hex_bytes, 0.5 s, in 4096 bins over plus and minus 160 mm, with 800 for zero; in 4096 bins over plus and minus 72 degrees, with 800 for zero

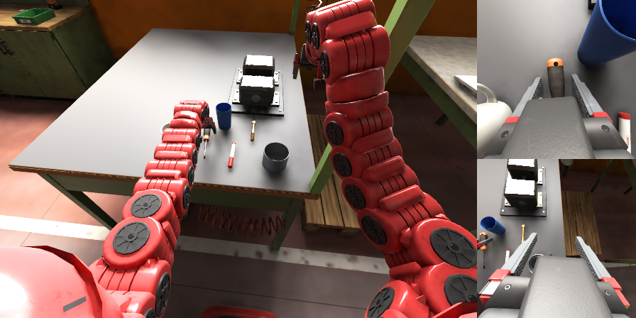R 216 309 583, 20 75 63, 97 -7 -23, 80. L -147 651 713, 0 87 50, 100 0 1, 62. Camera 667, 0 77 64, 100 0 0

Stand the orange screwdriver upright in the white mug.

8007FF8008008008000007FF8007FC8097F9807EB4
